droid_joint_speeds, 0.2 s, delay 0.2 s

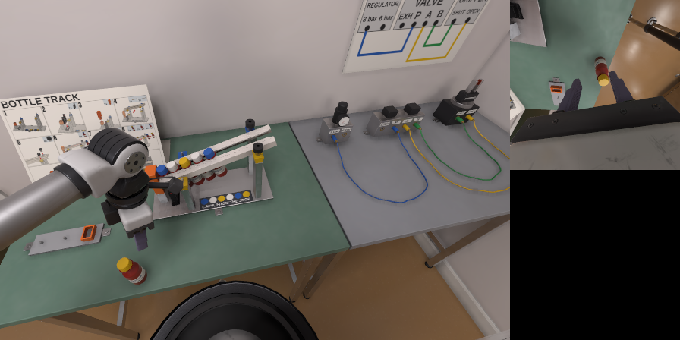R joints -93 103 86 135 83 97 24, 522 190 154, -10 23 -97, -91 -42 0, 52. Torso joints 687. Base. Camera 246 -16 626, 64 -14 -75, -21 -98 0

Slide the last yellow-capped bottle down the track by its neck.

[-0.10, -0.01, 0.03, 0.01, 0.05, -0.02, 0.06, 0.53, 0.000, 0.000, 0.000, 0.00]
